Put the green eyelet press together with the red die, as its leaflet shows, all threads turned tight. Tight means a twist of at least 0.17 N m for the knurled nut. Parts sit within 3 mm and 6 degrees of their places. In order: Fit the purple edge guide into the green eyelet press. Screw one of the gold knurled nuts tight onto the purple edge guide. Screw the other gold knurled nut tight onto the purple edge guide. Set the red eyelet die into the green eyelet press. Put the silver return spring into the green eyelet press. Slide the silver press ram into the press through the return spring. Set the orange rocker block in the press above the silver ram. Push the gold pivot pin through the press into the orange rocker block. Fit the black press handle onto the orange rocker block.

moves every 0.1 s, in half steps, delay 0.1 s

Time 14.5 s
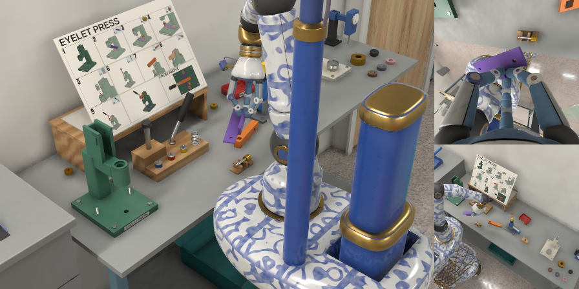C534 R513710594489592463594521527003t500489646i506503646m491505647e526611547

B500553500
B501550500
B501548500
B500546500
B500544500
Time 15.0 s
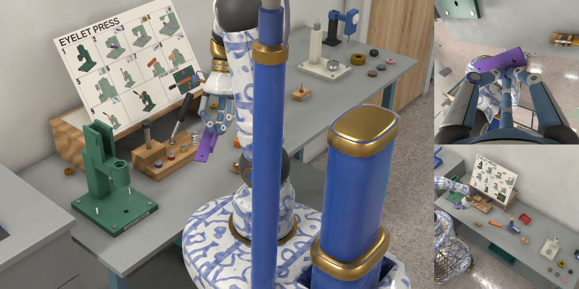C534 R496710576490593464594521527003t500489646i506503646m491505647e508611527

B500540501
B500537501
B500534500
B500532500
B500529500
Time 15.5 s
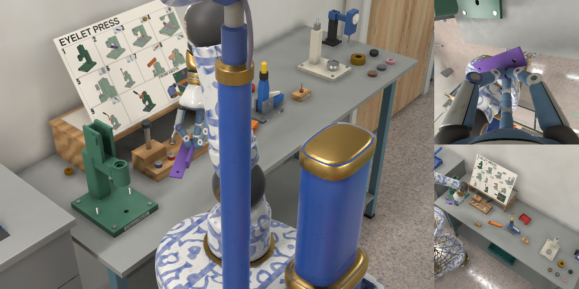C534 R481710558490592463594521527003t500489646i506503646m491505647e494611511

B500525500
B500521500
B500518500
B500515500
B500511500
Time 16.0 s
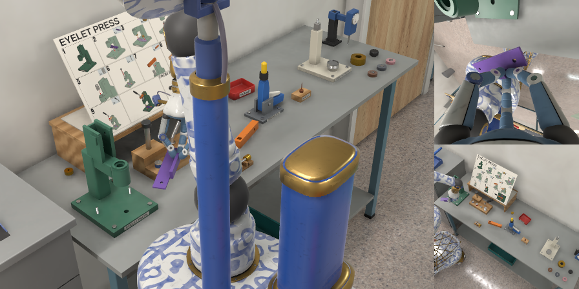C534 R473710550490592463594521527003t500489646i506503646m491505647e485611502

B500507500
hold
hold
hold
R503510501498506501500
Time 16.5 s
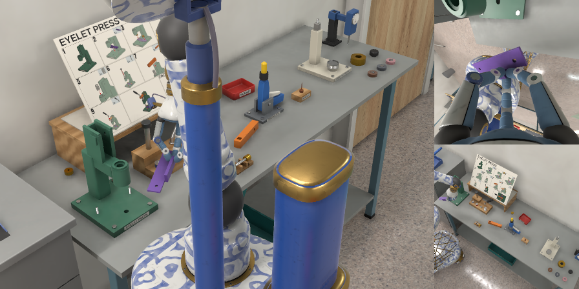C534 R470710547490593463594521527003t500489646i506503646m491505647e483611500

R505522502499514503500
R507544508497528503500
R505562515493538505500
R494574530491546505500t499511495i496498498m511489492
R479578543490548508500t499512494i494497497m512488491
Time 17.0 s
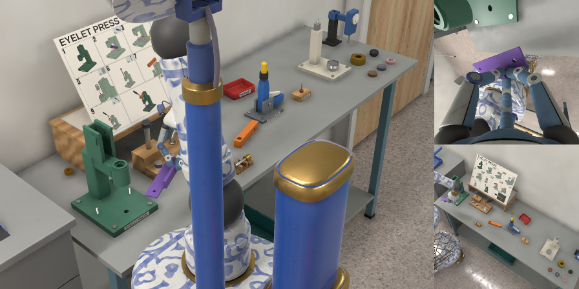C534 R471719548481591463597524509003t500489646i506503646m491505647e478613506

R463568551492542507500t499512494i493496496m514488490
R451556553493532505500t499512494
R445538543495520504500t499511494m513488490
R448526527499512503500t499511494
R457516511501506502500
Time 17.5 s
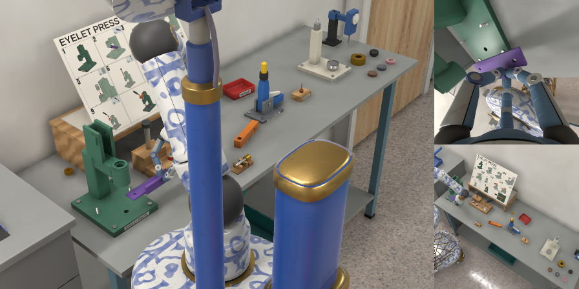C534 R462734559466587465594527477003t500489647i506503646m491505647e466625524

R466512499
R478506497t499510495i496498498m510489492
R487502498t499508496i498499499m509491494
R493500498t499508496
Rt499510495m510490493
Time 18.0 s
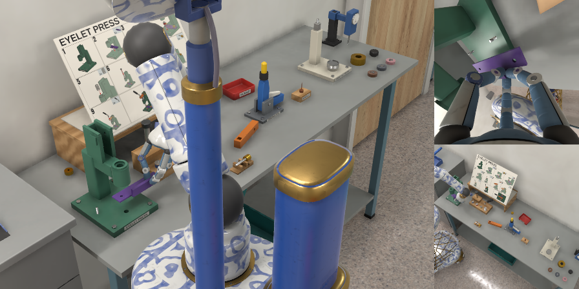C534 R453738561464587466592528473003t500489647i506503646m491505646e463627525

Rt499510495
hold
hold
R493502498
R484504497
R469508496499500498500
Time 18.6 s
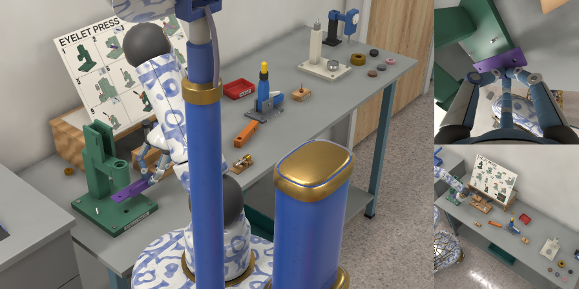C534 R452738561464587466592528474003t500489647i507503646m491505647e463627525

R458510496
R451512494499500498500
R453512493
R460508495
R469506496
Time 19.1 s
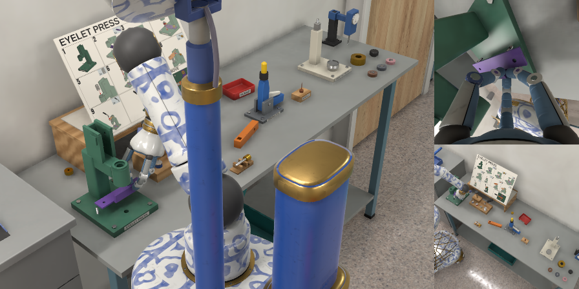C534 R441742559466587465593526474003t500489647i507503646m491505647e458629524

R480504497500500500500
R487502498
hold
hold
hold
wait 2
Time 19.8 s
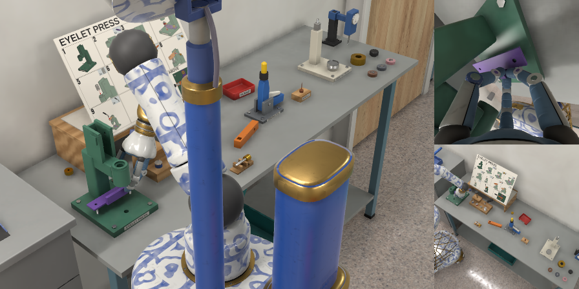C534 R437742559466587465593526474003t500489647i507503646m491505647e456630523

R500500500
R502502499499502498500
R502504499
R500508500
R500510500
R500510500
R500508500
